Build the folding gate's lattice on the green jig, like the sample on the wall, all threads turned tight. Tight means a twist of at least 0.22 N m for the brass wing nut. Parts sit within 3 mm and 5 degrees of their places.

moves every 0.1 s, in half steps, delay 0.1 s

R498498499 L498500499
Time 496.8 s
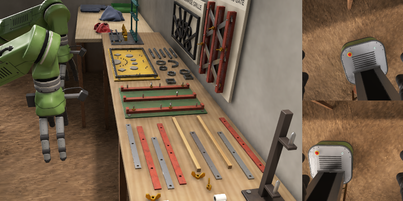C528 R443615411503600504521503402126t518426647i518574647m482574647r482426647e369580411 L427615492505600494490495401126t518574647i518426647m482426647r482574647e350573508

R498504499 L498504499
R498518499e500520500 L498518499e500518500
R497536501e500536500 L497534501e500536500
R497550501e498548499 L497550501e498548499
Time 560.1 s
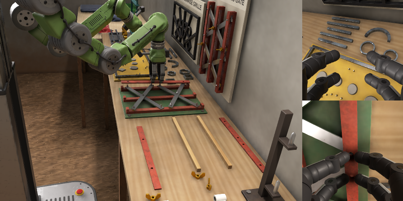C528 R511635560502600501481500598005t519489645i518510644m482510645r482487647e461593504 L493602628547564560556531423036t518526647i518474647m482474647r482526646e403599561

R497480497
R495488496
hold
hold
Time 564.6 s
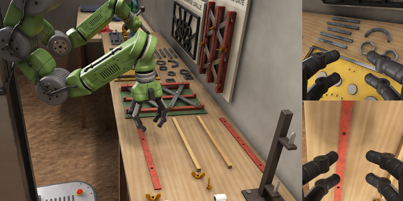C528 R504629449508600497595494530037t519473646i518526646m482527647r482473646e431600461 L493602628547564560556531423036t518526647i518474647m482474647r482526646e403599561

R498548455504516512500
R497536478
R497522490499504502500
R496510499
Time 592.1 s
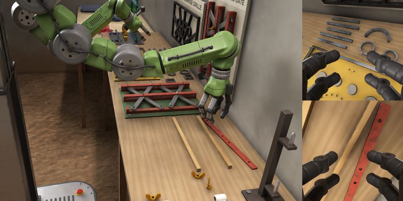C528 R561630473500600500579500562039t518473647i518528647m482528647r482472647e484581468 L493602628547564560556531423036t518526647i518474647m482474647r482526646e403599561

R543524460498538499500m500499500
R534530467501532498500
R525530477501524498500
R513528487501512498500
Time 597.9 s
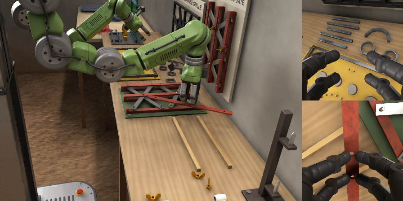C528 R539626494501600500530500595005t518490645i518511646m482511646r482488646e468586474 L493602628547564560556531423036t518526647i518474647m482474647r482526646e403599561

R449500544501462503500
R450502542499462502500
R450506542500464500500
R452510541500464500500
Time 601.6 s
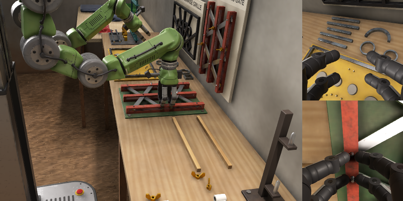C528 R521638510500600500481500598017t518482645i518515645m482516645r482484645e453593477 L493602628547564560556531423036t518526647i518474647m482474647r482526646e403599561

R501466484501494490500t500496501i500507501m500507501r500494501
R501456471500490481500m500502500
R505454455498484468500
R507458441495480458500m500499500
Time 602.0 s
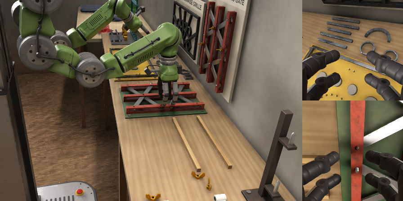C528 R522630506510599500476502597035t518475647i518526647m482526646r482475647e448593474 L493602628547564560556531423036t518526647i518474647m482474647r482526646e403599561

R511468430491476453500i500499500
R512480426485474451500
R514490420476474452500
R516492417471476454500
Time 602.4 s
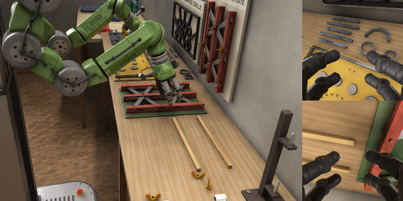C528 R524625494538592499464516592034t518475647i518525647m482525646r482475647e436599467 L493602628547564560556531423036t518526647i518474647m482474647r482526646e403599561

R517494413464476458500
R518496409457478464500
R521498401451478475500
R523500396449480487500
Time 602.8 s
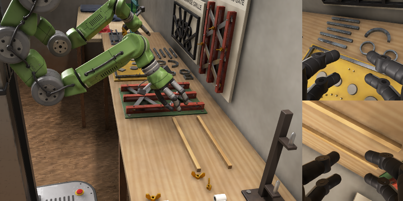C528 R529623474566574485458552574034t518475647i518525647m482525646r482475647e418604461 L493602628547564560556531423036t518526647i518474647m482474647r482526646e403599561

R526502393449480500500
R527502389451480513500e518490510 Le500502500
R529500389457480528500
R529502391466480539500
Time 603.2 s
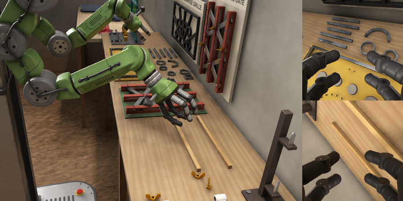C528 R535623451567568472447571546034t518475647i518525647m482525646r482475647e421602462 L493602628547564560556531423036t518526647i518474647m482474647r482526646e404599561

R529504396478478547500
R528504400486476552500
R526504405497476554500
R524506411505474554500
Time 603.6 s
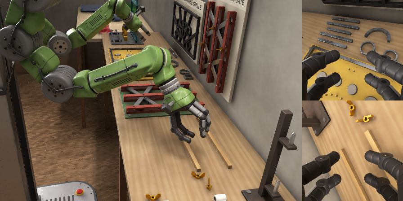C528 R540624433550581470423558527034t518475647i518525647m482525646r482475647e436599461 L493602628547564560556531423036t518526647i518474647m482474647r482526646e403599561

R523508415514474553500
R521514420519474551500
R518526428521476543500
R515538437521478537500
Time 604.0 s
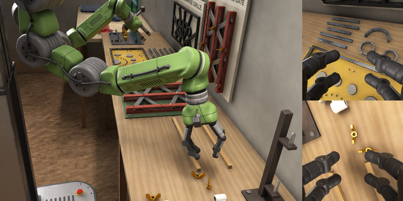C528 R544627414517598486403519512034t518475647i518525647m482525646r482475647e465583446 L493602628547564560556531423036t518526647i518474647m482474647r482526646e403599561

R510544453518482527500
R507544468513488517500
R501536485508494509500
R499522496
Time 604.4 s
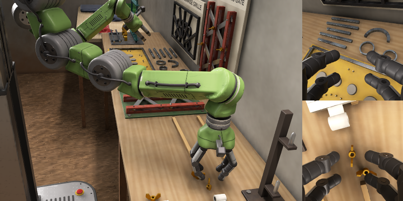C528 R546637405500600500400500502034t518475647i518525647m482525646r482475647e476576438 L494602628547564560556531423036t518526647i518474647m482474647r482526646e403599561

hold
hold
R497498501
hold
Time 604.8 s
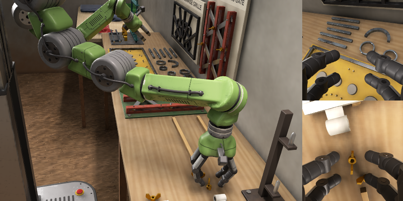C528 R546639405500600500400500502034t518475647i518525647m482525646r482475647e477576438 L493602628547564560556531423036t518526647i518474647m482474647r482526646e403599561

Rt500503500i500497500m500498500r500503500
R499504502500506500500t500505500i500495500m500495500r500505500
R499512502500510500500t500505500i500495500r500505500
R499518502500510500500t500505500i500495500m500495500r500505500
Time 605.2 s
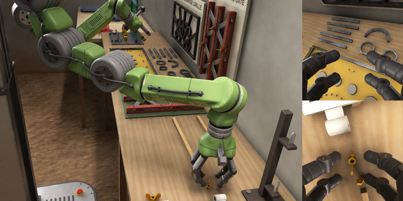C528 R547640405500600500400500505027t518479647i518522647m482522646r482478647e477577438 L493602628547564561556531423036t518526647i518474647m482474647r482526646e403599561

R499518502500506500500t500505500i500495500m500495500r500505500
R497514503t500505500i500495500m500495500r500505500
R497508503t500505500i500495500m500495500r500505500
R497502501t500505500i500495500m500495500r500505500
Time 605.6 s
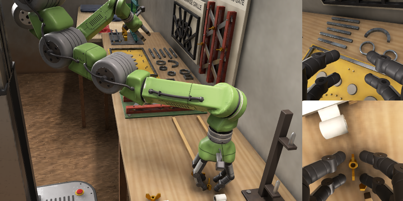C528 R547644405499600500400499508015t518485647i518516647m482516646r482484647e477578438 L494602628547564561556531423036t518526647i518474647m482474647r482526646e403599561

Rt500505500i500495500m500495500r500505500
Rt500505500i500495500m500495500r500505500
Rt500505500i500495500m500495500r500505500
Rt500505500i500495500m500495500r500505500
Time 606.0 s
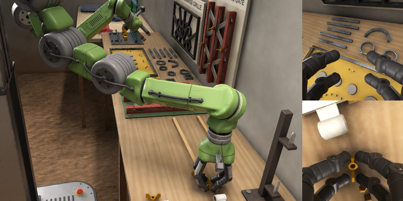C528 R547644405500600500400500508004t518491647i518511647m482511647r482489647e477578438 L493602628547564561556531423036t518526647i518474647m482474647r482526646e403599561

R497496501t500501500i500499500m500495500r500505500
R497488503t500505497i500492496m500494497r500507497
R496478505t500515492i500478488m500480489r500520489
R494462517499492497500t500524486i500467479m500468479r500532479
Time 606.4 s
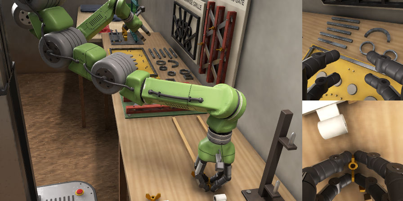C528 R547643405500600500400499508000t518493647i518509647m482508647r482492647e477578438 L493602628547564561556531423036t518526647i518474647m482474647r482526646e403599561

R489450532500482500500t500526484i500464476m500465476r500535476
R481442555500470500500
R477444574500458500500r500534477
R472458594500448500500
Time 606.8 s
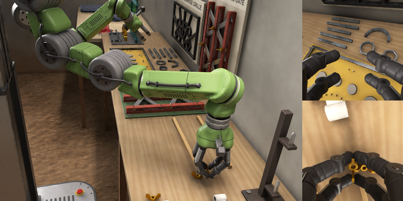C528 R545634411500600500400500497000t518495646i518508646m482507646r482494646e474577441 L494602628547564561556531423036t518526647i518474647m482474647r482526646e403599561

R471470604499442502500
R470482608501440503500
R468486612501438503500
R468490612502436501500
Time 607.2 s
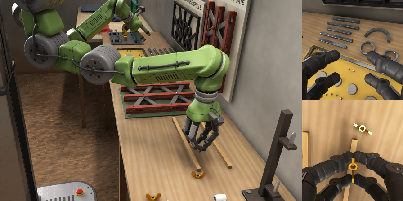C528 R540628431501600499409500460000t518495646i518508646m482507646r482494646e466577451 L493602628547564561556531423036t518526647i518474647m482474647r482526646e403599561

R466492611502436501500
R466496611502436501500
R467496609501438503500
R468498612501438503500
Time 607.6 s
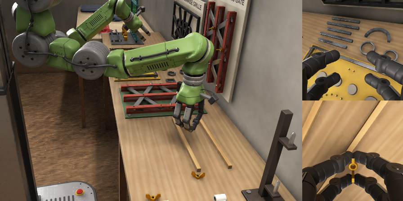C528 R533626457501600500440500420000t518495646i518508646m482507646r482494646e456577462 L493602628547564561556531423036t518526647i518474647m482474647r482526646e403599561

R469496610500438500500
R469498610502438501500e481508530
R469498610502438501500e488510530
R469500610502438501500
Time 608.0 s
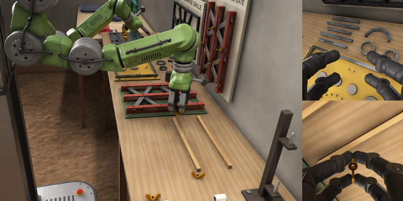C528 R528626476500600499474499403000t518495646i518508646m482507646r482494646e452578466 L493602628547564560556531423036t518526647i518474647m482474647r482526646e404599561

R469498610502438501500
R468500607502438501500
R468500607502440501500
R470500608502440501500
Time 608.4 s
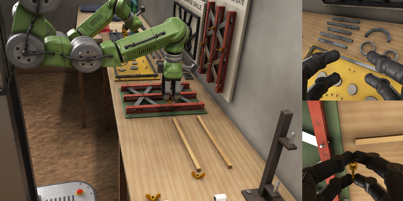C528 R521626502500600499524499403000t518495646i518508646m482507646r482494646e451577474 L493602628547564560556531423036t518526647i518474647m482474647r482526646e404600561

R469500610502438501500
R469500610502438501500
R468502607502438501500
R470504608503438499500
